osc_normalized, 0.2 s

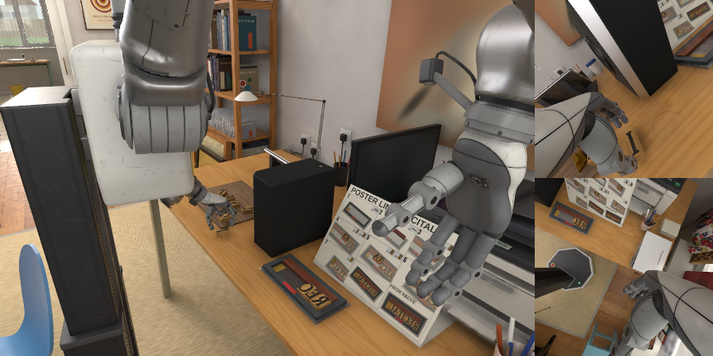R 278 -502 527, -79 1 -61, 61 0 -79, 104, tips 9 -10 133, 25 112 135, 7 113 135, -11 113 131. L 287 400 51, 6 0 -100, -100 -4 -6, 59, tips 12 -13 134, 26 -88 135, 7 -89 135, -11 -43 71. Base. Camera 30 -735 750, 34 85 -40, 93 -37 0

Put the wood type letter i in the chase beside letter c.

[0.000, 0.000, 0.000, 0.000, 0.000, 0.000, -1.00, 0.000, 0.000, 0.000, 0.000, 0.000, 0.000, 0.000, 0.000, 0.000, 0.000, 0.000, 0.000, 0.009, -0.002, -0.060, 0.000, 0.001, 0.007, -0.14, 0.000, 0.000, 0.000, 0.000, 0.000, 0.000, 0.000, 0.000, 0.000, 0.000, 0.000, 0.000, 0.000, 0.000, 0.000]
